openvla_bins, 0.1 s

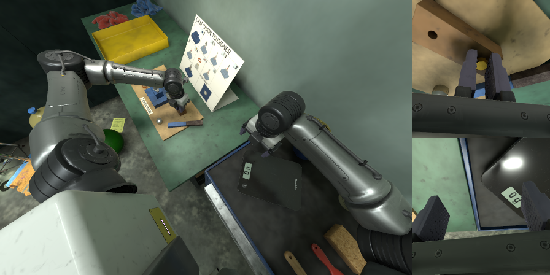R 170 12 473, 0 40 92, 63 71 -31, 94. L -132 -154 707, 0 41 91, 86 47 -20, 14. Base. Camera 638, 0 -40 -92

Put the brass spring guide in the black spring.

128 128 128 128 128 128 255 128 127 125 128 128 128 28 128 128 128
